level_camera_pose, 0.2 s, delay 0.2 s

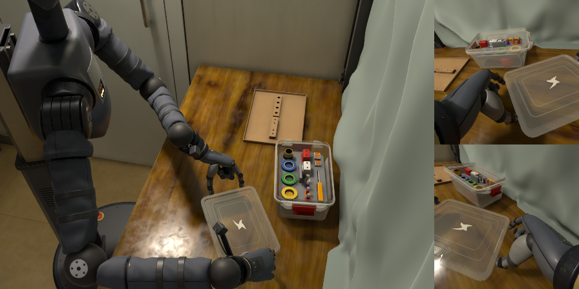R 59 1060 599, -11 89 44, 97 -1 26, 52, tips 11 0 124, 13 94 125, 5 40 64, -9 38 59, -21 37 54. L -8 1062 846, 13 88 -45, -96 0 -28, 53, tips 11 1 124, 13 -94 125, 5 -40 64, -9 -38 59, -21 -38 54. Base. Camera 1123, -3 72 70, 100 4 0
R515765400489589544597499526052t500500500i500500500m500500500r500500500l500500500 L498766462513588455404500472053t500500500i500500500m500500500r500500500l500500500 B500500500

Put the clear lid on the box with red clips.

R515745401487588546597500526053t504500500i502500500m500500501r500501500l500500501 L499745462512588455404500474052t505499501i502501501r500500501l501499501
